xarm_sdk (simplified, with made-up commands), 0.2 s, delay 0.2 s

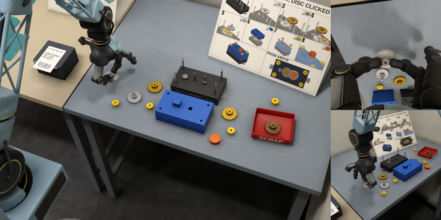R 618 -13 61, 1 -1 -100, 99 -15 1, 16, tips 0 -21 157, 30 100 174, 0 18 160, -30 98 175. Base. Camera -259 -683 1291, 52 28 -80, 39 -92 -6
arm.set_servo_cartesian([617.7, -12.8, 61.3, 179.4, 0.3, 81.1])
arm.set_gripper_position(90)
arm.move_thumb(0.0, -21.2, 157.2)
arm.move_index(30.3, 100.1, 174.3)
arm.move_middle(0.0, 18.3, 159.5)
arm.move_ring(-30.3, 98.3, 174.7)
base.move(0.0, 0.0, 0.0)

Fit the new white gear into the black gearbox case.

arm.set_servo_cartesian([648.5, -102.9, 115.7, 180.0, 0.1, 85.4])
arm.set_gripper_position(7)
arm.move_thumb(0.0, -1.0, 145.1)
arm.move_index(30.3, 95.4, 175.9)
arm.move_middle(0.0, -13.8, 137.1)
arm.move_ring(-30.3, 94.9, 176.2)
base.move(0.1, -0.1, 0.0)
